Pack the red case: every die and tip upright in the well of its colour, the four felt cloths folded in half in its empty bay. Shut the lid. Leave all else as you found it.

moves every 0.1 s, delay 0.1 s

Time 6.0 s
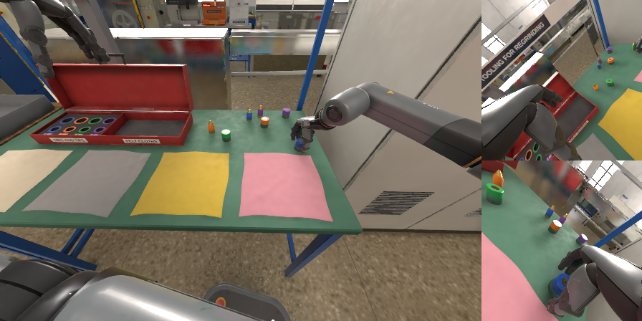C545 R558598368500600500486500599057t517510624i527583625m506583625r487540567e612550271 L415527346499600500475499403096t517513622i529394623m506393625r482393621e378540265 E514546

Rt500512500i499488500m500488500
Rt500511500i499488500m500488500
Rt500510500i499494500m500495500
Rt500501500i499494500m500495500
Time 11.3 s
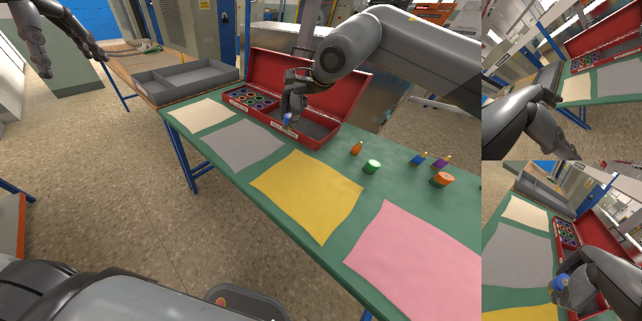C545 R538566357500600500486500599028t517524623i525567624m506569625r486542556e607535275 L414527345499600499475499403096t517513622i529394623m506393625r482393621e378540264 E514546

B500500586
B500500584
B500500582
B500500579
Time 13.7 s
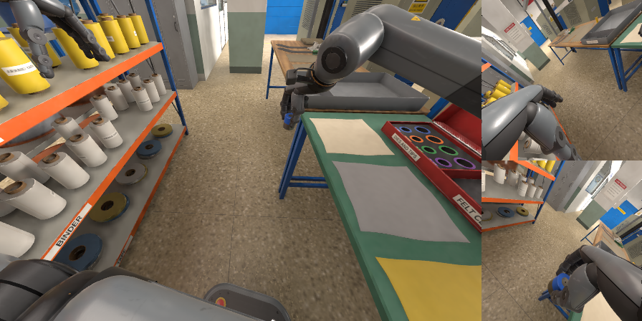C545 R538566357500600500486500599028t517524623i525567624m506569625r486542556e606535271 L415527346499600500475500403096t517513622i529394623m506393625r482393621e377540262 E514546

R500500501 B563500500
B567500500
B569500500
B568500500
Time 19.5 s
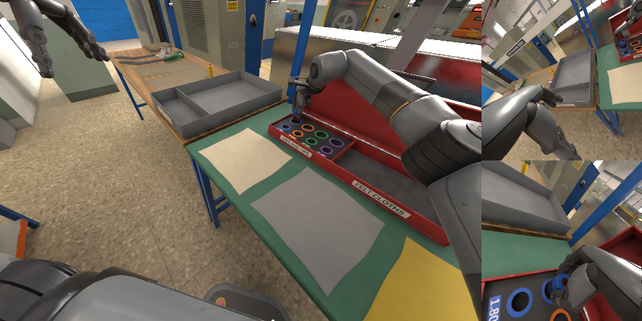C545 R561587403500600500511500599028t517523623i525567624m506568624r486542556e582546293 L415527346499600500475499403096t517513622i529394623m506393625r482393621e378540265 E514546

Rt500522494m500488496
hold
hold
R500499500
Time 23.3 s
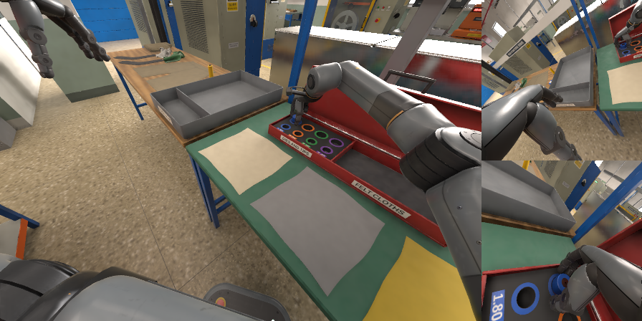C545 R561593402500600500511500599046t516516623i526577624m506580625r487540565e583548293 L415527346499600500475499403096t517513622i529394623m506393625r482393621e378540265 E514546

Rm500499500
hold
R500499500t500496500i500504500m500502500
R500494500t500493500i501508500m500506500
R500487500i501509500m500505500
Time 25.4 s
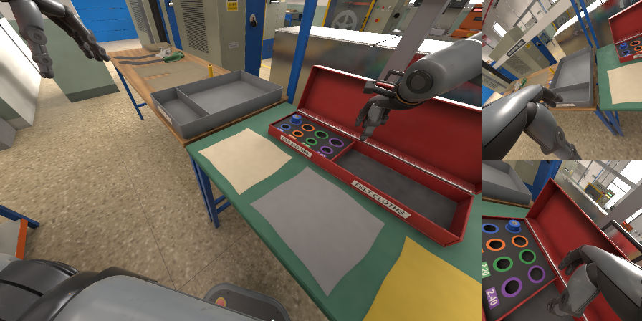C545 R600573349500600501544499590058t517509623i527584624m506584625r487541567e624534242 L415527346499600499475499403096t517513622i529394623m506393625r482393621e378540265 E514546

R534499456499508500500
R533499457499508501500
R533499458499508501500
R534499458499508500500
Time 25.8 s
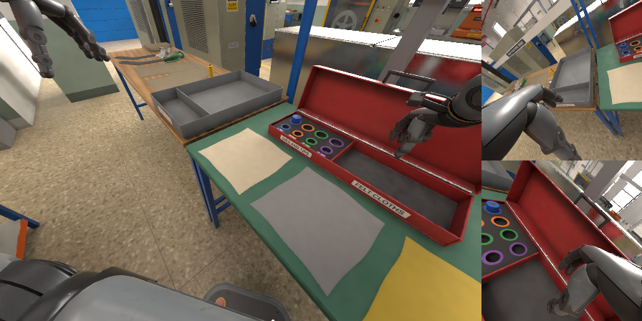C545 R614573330499600501554500584058t517509623i527584624m506584625r487541567e624530221 L415527346499600500475499403096t517513622i529394623m506393625r482393621e378540265 E514546

R535499458499508500500
R535499459499508500500
R536499460500509500500
R536500460500510500500
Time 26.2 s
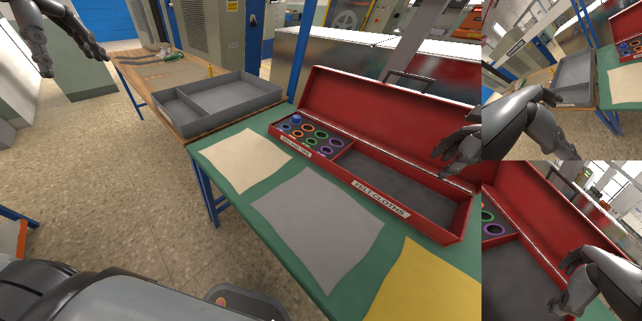C545 R629573312500600500564500577058t517509623i527584624m506584625r487541567e619526202 L415527346499600500475499403096t517513622i529394623m506393625r482393621e378540265 E514546

R537500460499511500500e483494467
R537500460499511500500e484497471
R538499461500510500500e484498475
R538500462500510500500
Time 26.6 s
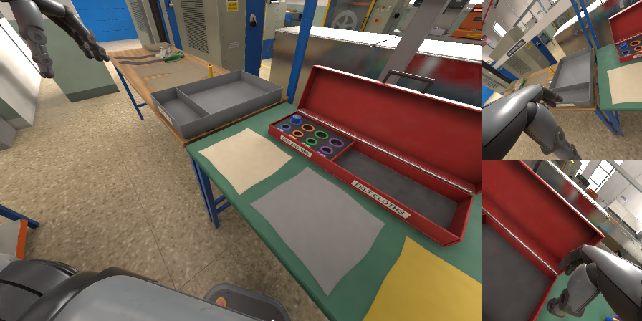C545 R644573295500600500575500566058t517509623i527584624m506584625r487541567e611524189 L415527346499600500475499403096t517513622i529394623m506393625r482393621e378540265 E514546

R538500462499510500500
R538500462499510500500
R539500462500511500500
R539500462500511500500e491501489
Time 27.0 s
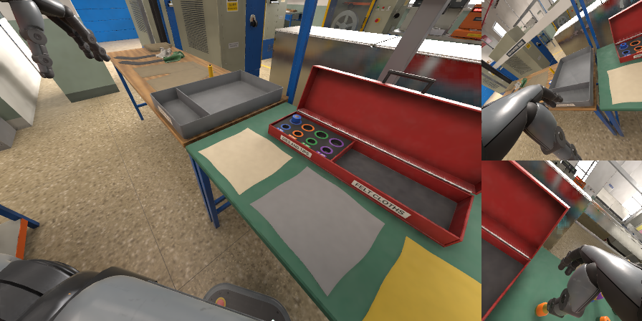C545 R661573278499600500584501554058t517509623i527584624m506584625r487541567e605522182 L415527346499600500475499403096t517513622i529394623m506393625r482393621e378540265 E514546

R539500462500510499500e493502491
R538500462500510499500e495501494
R538500462499511500500e497500496
R538500462499511500500e499501499
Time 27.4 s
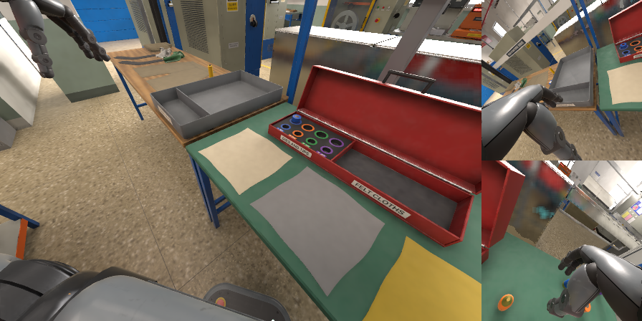C545 R679573259499600500592501538058t517509623i527584624m506584625r487541567e603523179 L415527346499600500475499403096t517513622i529394623m506393625r482393621e378540265 E514546

R538500462500510500500e501502500
R538501462500510499500
R536505465500511499500
R531512469499510500500
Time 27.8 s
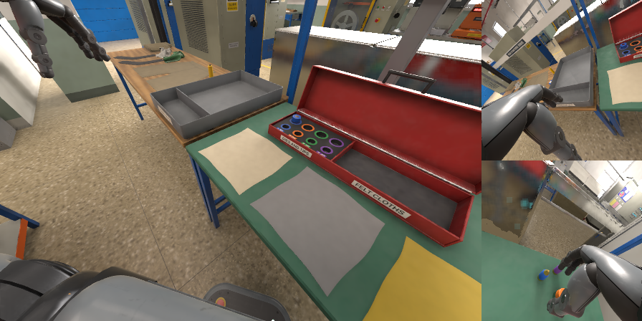C545 R693573245499600501597501525058t517509623i527584624m506584625r487541567e604524180 L415527346499600500475499403096t517513622i529394623m506393625r482393621e378540265 E514546

R522521479499506500500
R512527488500502499500
R505524494
R501516499
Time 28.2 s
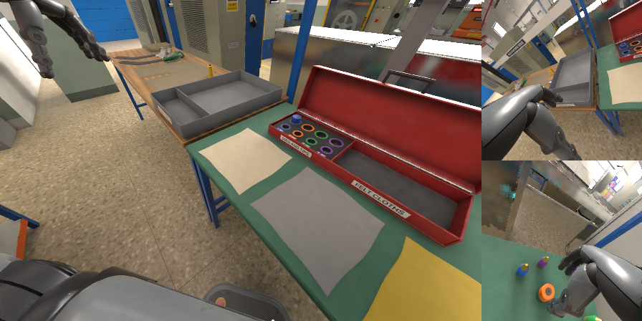C545 R701582236499600500598501518058t517509623i527584624m506584625r487541567e606525181 L415527346499600500475499403096t517513622i529394623m506393625r482393621e378540265 E514546

R499508501
hold
hold
hold
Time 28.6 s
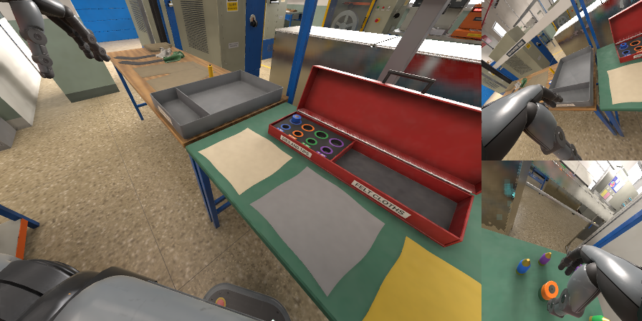C545 R701585237500600500598500518058t517509623i527584624m506584625r487541567e606525181 L415527346499600500475499403096t517513622i529394623m506393625r482393621e378540265 E514546

R500504500
R500509501
R499515502e503504501
R499520502e503505501
R499523501
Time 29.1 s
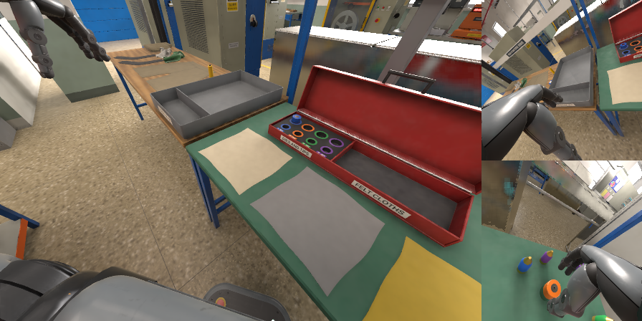C545 R701591237500600500598500518058t517509623i527584624m506584625r487541567e607526182 L415527346499600500475499403096t517513622i529394623m506393625r482393621e378540265 E514546

R499522500
R499517500
R500511500
R500506500
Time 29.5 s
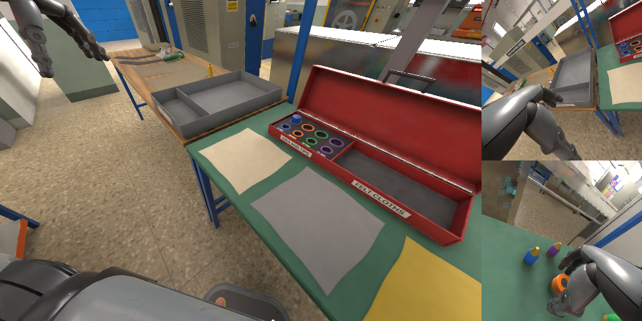C545 R701599237500600500598500518058t517509623i527584624m506584625r487541567e608526183 L415527346499600500475499403096t517513622i529394623m506393625r482393621e378540265 E514546

hold
hold
hold
Rt500506500i499494500m500494500
Rt500512500i499488500m500489500
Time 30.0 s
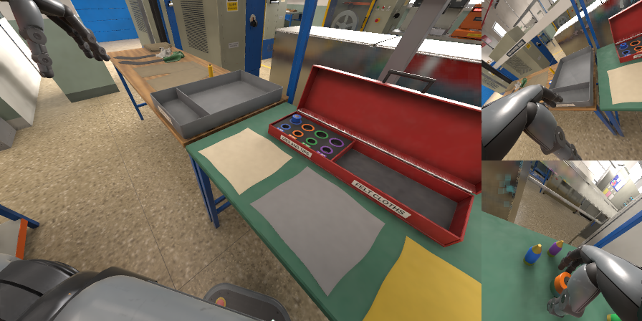C545 R701599237500600500598500518056t517510623i527583625m506583625r487541567e608526183 L415527346499600500475499403096t517513622i529394623m506393625r482393621e378540265 E514546

Rt500512500i499488500m500488500
Rt500511500i499488500m500488500
Rt500509500i500495500m500495500
Rt500507500i500495500m500500499
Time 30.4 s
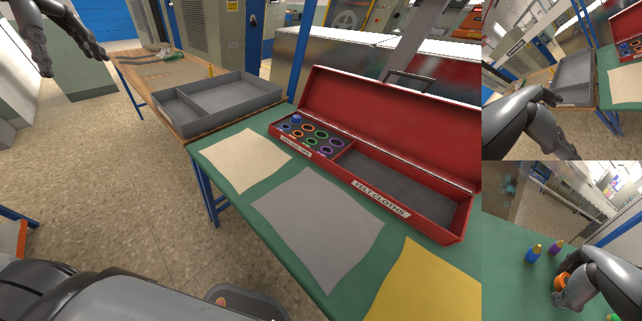C545 R701599237500600500598500518031t517523624i526569625m506572625r487541567e608526183 L415527346499600500475499403096t517513622i529394623m506393625r482393621e378540265 E514546

Rt500501500i500498500m500497499
Rt501509498i500494499m500491498r500500498
Rt501513496i499492498m500489497r500500497
hold
Rt501516496i499491498m500488497r500500497
Rm500489497r500500497
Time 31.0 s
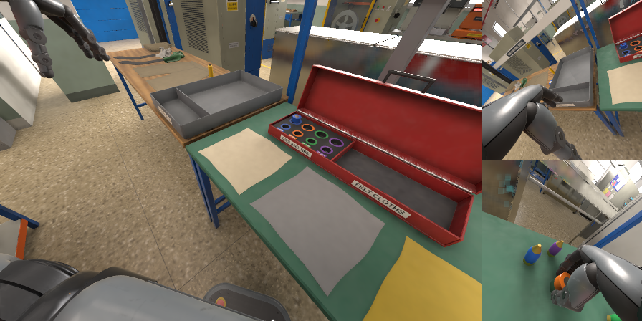C545 R701599237500600500598500518028t517524623i525567624m506570625r487541564e608526183 L415527346499600500475499403096t517513622i529394623m506393625r482393621e378540265 E514546

hold
Rr500500497
hold
R500497500
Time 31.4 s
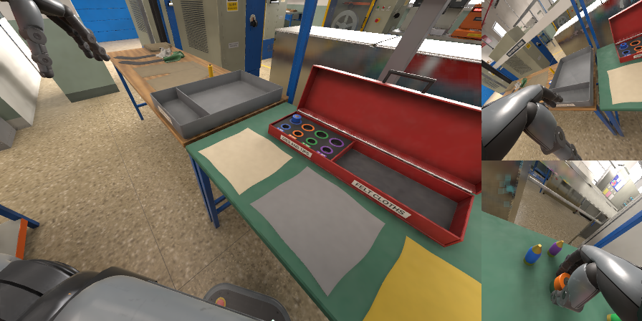C545 R701599237500600500598500518028t517524623i525566625m506569625r487541560e608526183 L415527346499600500475499403096t517513622i529394623m506393625r482393621e378540265 E514546

R500492500i499493498r500501497
R500483500t502518495
R500473500t502521494i499491497m500489496
R499462501t502523493i499490497m500487496r500501499
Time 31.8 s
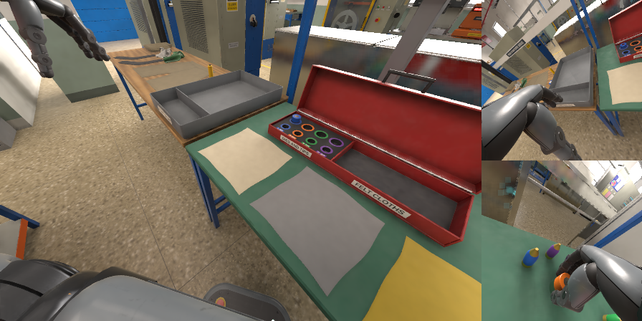C545 R701593237500600500598500518028t517524623i525566624m506570625r487542557e607525182 L415527346499600500475499403096t517513622i529394623m506393625r482393621e378540265 E514546

R497455503t502524493
R490457510500498500500e495498495
R479466522500494500500
R469477531500491500500
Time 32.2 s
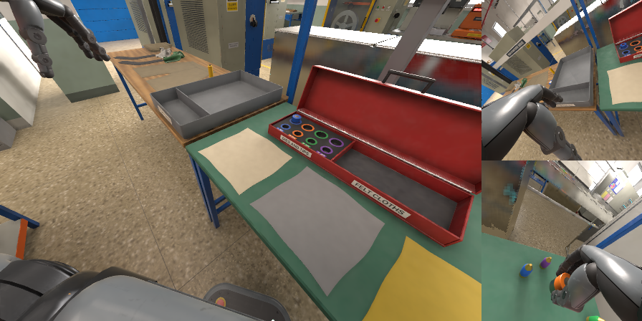C545 R696576242500600500598500522027t517524623i525566624m506570625r486542557e604524180 L415527346499600500475499403096t517513622i529394623m506393625r482393621e378540265 E514546

R463489537500490500500
R460496539500490500500
R460498539500490501500
R461498539500490501500e503501502
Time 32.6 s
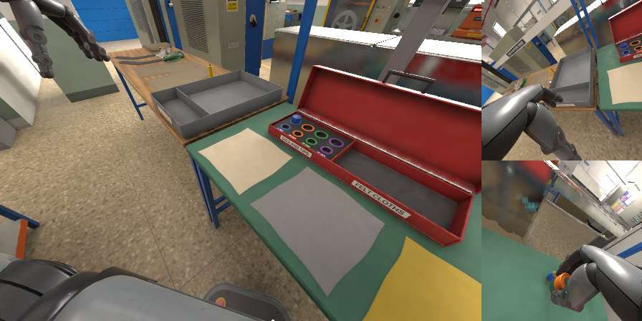C545 R680574258500600500593500536027t517524623i525566624m506570625r486542557e603522180 L415527346499600500475499403096t517513622i529394623m506393625r482393621e378540265 E514546

R461497540500489500500e506503504
R461497539500489500500
R460497539500490501500
R460498539500490501500
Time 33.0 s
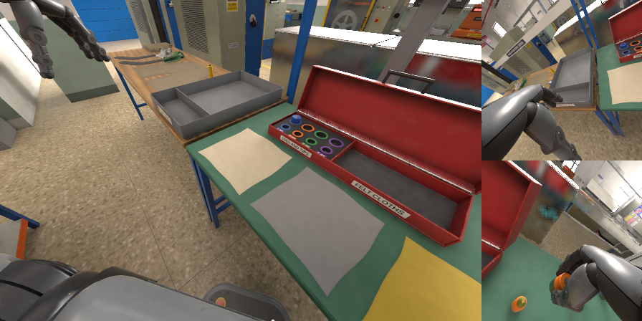C545 R664573275500600500587500550027t517524623i525566624m506570625r486542557e605523182 L415527346499600500475499403096t517513622i529394623m506393625r482393621e378540265 E514546

R461498539501490500500
R461498539501490500500
R461497539500489500500
R461497540500489500500
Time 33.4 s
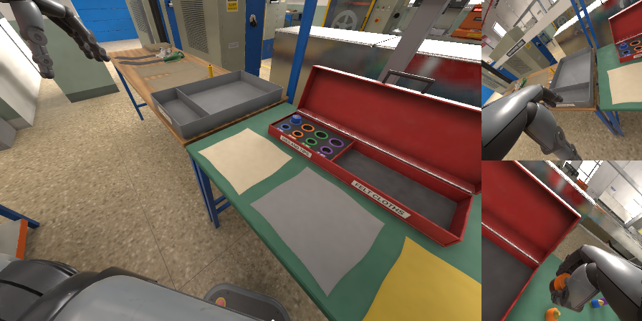C545 R645572294500600500577500564027t517524623i525566624m506570625r486542557e611523190 L415527346499600500475499403096t517513622i529394623m506393625r482393621e378540265 E514546

R461498540500489501500
R462498541500489501500
R463498541501489500500
R464498541501490500500
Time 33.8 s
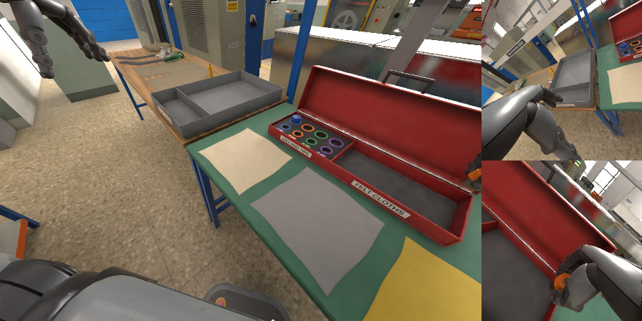C545 R631572310499600500567501574027t517524623i525566624m506570625r486542557e619526203 L415527346499600500475499403096t517513622i529394623m506393625r482393621e378540265 E514546

R464498541500491500500
R464499542500491500500
R465500543501491500500
R465499543501491500500e504508548
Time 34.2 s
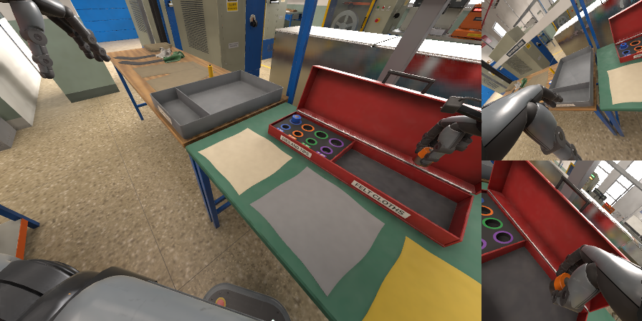C545 R616572328499600500556501583027t517524623i525566624m506570625r486542557e625531222 L415527346499600500475499403096t517513622i529394623m506393625r482393621e378540265 E514546

R465499544501491500500
R466499544501491499500
R467501544500491500500
R467500544501491500500
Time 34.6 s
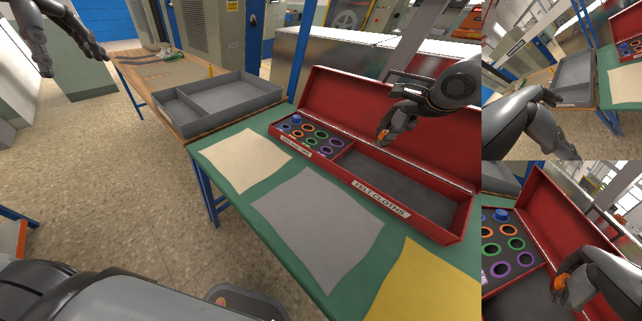C545 R600573350499600499543501590027t517524623i525566624m506570625r486542557e624534243 L415527346499600500475499403096t517513622i529394623m506393625r482393621e378540265 E514546

R467500544501491500500
R467500544501491500500
R467500544501491500500
R467500544501491500500
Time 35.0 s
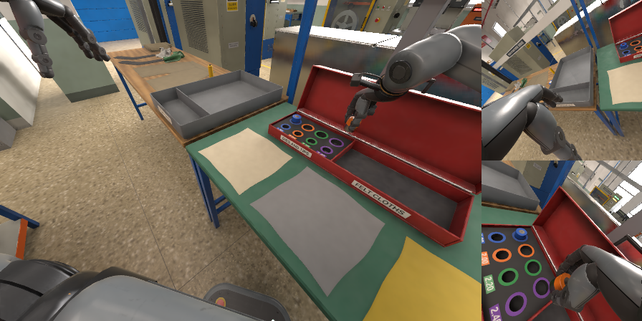C545 R588573367499600499532501595027t517524623i525566624m506570625r486542557e616538263 L415527346499600500475499403096t517513622i529394623m506393625r482393621e378540265 E514546

R468500544501491500500
R470503542501491500500
R472508538501492500500
R479515529501494500500t503523493m500486494
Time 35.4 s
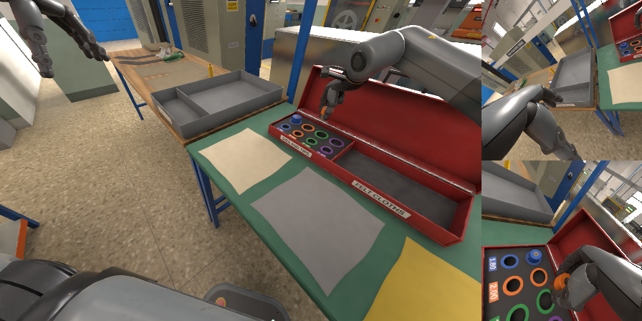C545 R573576386499600499518501598027t517524623i525566624m506570625r486542557e603540279 L415527346499600500475499403096t517513622i529394623m506393625r482393621e378540265 E514546

R487522518
R496523508501499500500
R500518502
R501510500
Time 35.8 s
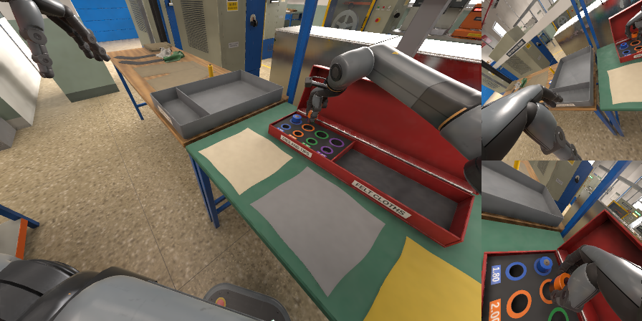C545 R571584390499600500517500599027t517524623i525566624m506569625r486542557e599544283 L415527346499600500475499403096t517513622i529394623m506393625r482393621e378540265 E514546

hold
R500499499
hold
hold
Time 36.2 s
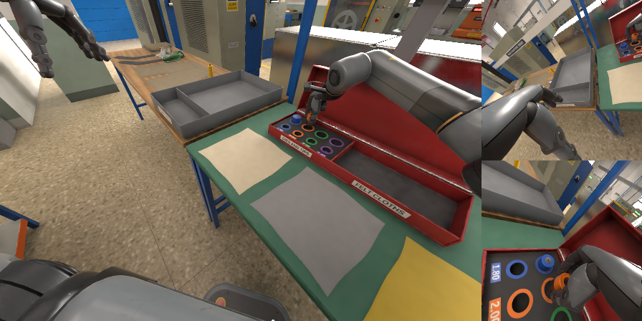C545 R571585390499600500517500599027t517524623i525566624m506569625r486542557e599545283 L415527346499600500475499403096t517513622i529394623m506393625r482393621e378540265 E514546

hold
R500499500
R500500500
R499501501
R499503500
R500504500
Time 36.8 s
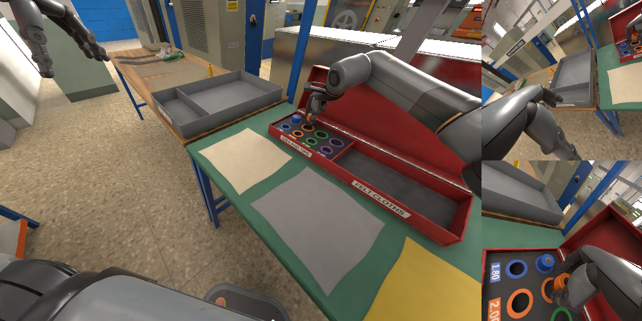C545 R571586390499600500517500599027t517524623i525566624m506569625r486542557e599545284 L415527346499600500475499403096t517513622i529394623m506393625r482393621e378540265 E514546

R500504500
R500504500
R500504499
R500505499
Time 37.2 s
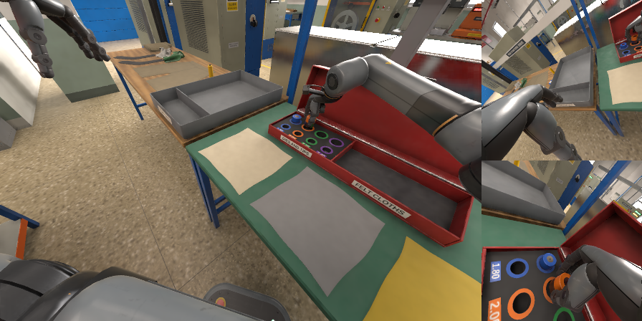C545 R571588390499600500517500599027t517524623i525566624m506569625r486542557e599546284 L415527346499600500475499403096t517513622i529394623m506393625r482393621e378540265 E514546

R500504499
R500504500
R500504500
R500504499
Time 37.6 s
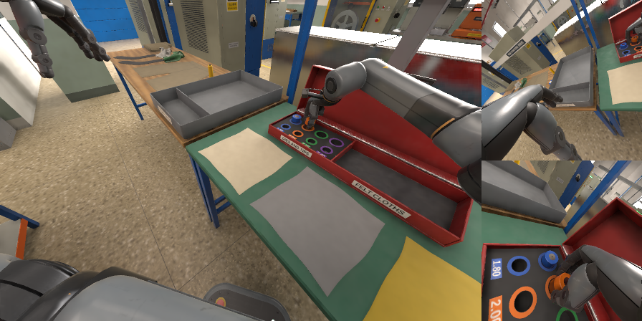C545 R571591390499600500517500599027t517524623i525566624m506569625r486542557e599547284 L415527346499600500475499403096t517513622i529394623m506393625r482393621e378540265 E514546

R499504499
R500504500
R500504500
R500505499
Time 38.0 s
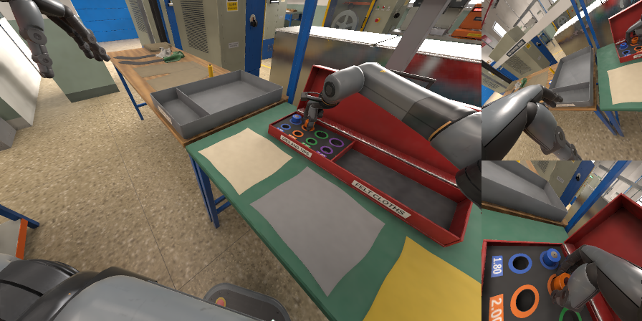C545 R571593391499600500517500599027t517524623i525566624m506569625r486542557e599548284 L415527346499600500475499403096t517513622i529394623m506393625r482393621e378540265 E514546

R500499500
hold
hold
hold
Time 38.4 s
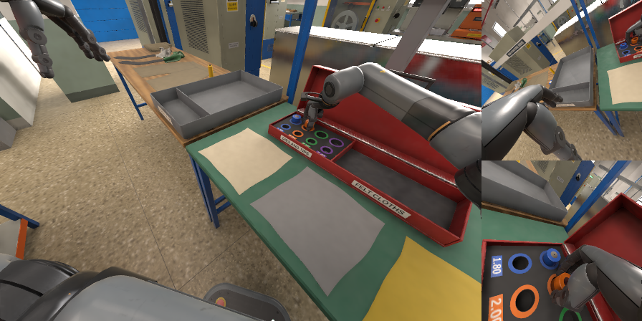C545 R571593391499600500517500599027t517524623i525566624m506569624r486542557e599548284 L415527346499600500475499403096t517513622i529394623m506393625r482393621e378540265 E514546

hold
Rt501523493m500487495
Rt501522494m500488496
R500500499t500511498i500496499m500494498
R500499499t501500500i500501500m500499500
Rt500499500m500501500
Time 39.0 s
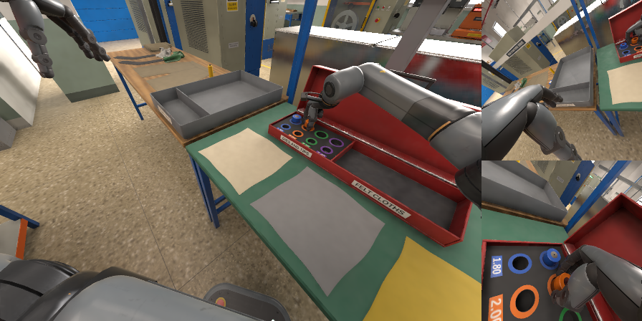C545 R571593390499600500517500599029t517523624i525567624m506570625r486542557e599548284 L415527346499600500475499403096t517513622i529394623m506393625r482393621e378540265 E514546

R500499500t500499500i500502500m500502500
Rt500499500i500502500m500502500
Rt500497500i500503500m500503500
Rt500493500i501508500m500506500r500499504
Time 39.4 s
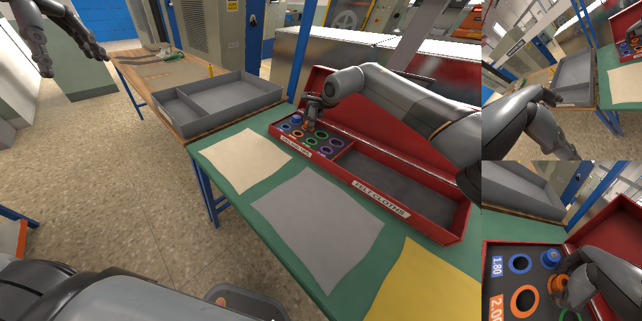C545 R571593390499600500517500599033t517521624i526569624m506572625r486542557e599548284 L415527346499600500475499403096t517513622i529394623m506393625r482393621e378540265 E514546

Rt500495500r500498506
Rr500498508
R500498500i500502500
R500492500t499498500i500503500m500502500r500500504
